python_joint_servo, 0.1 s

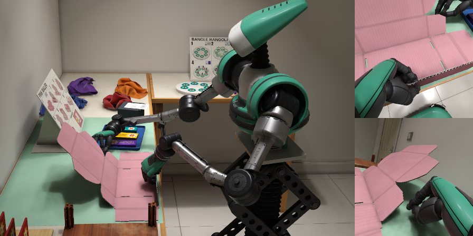R joints 42 25 -7 41 106 -72 -75, 604 -233 829, 13 70 -70, 64 48 60, 0, tips 10 46 119, 21 41 122, 5 52 126, -13 51 122, -28 53 109. L joints 37 32 -55 112 44 -70 68, 399 -34 836, -35 -49 -80, -93 11 34, 0, tips 19 -45 121, 22 -57 124, 4 -60 124, -12 -62 121, -28 -60 109. Torso joints 267. Base. Camera 627 1631 1688, -17 -92 -35, -99 17 3
right.servo_j([0.727, 0.429, -0.126, 0.721, 1.852, -1.260, -1.315])
right.gripper.move(0.000)
right.move_thumb(0.010, 0.046, 0.119)
right.move_index(0.021, 0.041, 0.122)
right.move_middle(0.005, 0.052, 0.126)
right.move_ring(-0.013, 0.051, 0.122)
right.move_little(-0.028, 0.053, 0.109)
left.servo_j([0.638, 0.557, -0.955, 1.963, 0.760, -1.218, 1.195])
left.gripper.move(0.000)
left.move_thumb(0.019, -0.045, 0.121)
left.move_index(0.022, -0.057, 0.124)
left.move_middle(0.004, -0.060, 0.124)
left.move_ring(-0.012, -0.062, 0.121)
left.move_little(-0.028, -0.060, 0.109)
torso.move(0.267)
base.move(0.000, 0.000, 0.000)

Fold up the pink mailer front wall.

right.servo_j([0.565, 0.486, -0.133, 0.996, 1.892, -1.202, -1.199])
right.move_thumb(0.010, 0.040, 0.120)
right.move_index(0.022, 0.047, 0.125)
right.move_middle(0.004, 0.049, 0.125)
left.servo_j([0.634, 0.552, -0.962, 1.953, 0.758, -1.221, 1.196])
left.move_thumb(0.024, -0.076, 0.101)
left.move_index(0.020, -0.035, 0.113)
left.move_middle(0.004, -0.058, 0.123)
left.move_ring(-0.012, -0.060, 0.120)
left.move_little(-0.028, -0.058, 0.109)
